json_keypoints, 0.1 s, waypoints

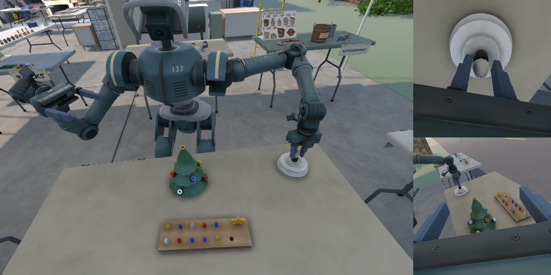R 401 -155 370, 12 98 -14, 99 -12 3, 110. L 241 556 78, 0 1 -100, -30 95 1, 31. Base. Camera 830 294 659, -74 -14 -66, -15 99 -4
{"right": {"points": [385.8, -272.6, 386.4, 336.1, -146.9, 367.9, 465.1, -162.5, 372.1]}, "left": {"points": [241.2, 555.6, 198.3, 233.3, 580.7, 78.5, 248.6, 532.2, 78.1]}, "base": [0.0, 0.0, 0.000]}

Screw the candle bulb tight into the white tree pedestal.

{"right": {"points": [385.2, -272.9, 386.2, 335.5, -147.1, 367.7, 464.5, -162.7, 371.9]}, "left": {"points": [241.3, 554.5, 199.0, 233.6, 580.1, 79.3, 249.0, 531.6, 78.7]}, "base": [0.1, 0.1, 0.000]}
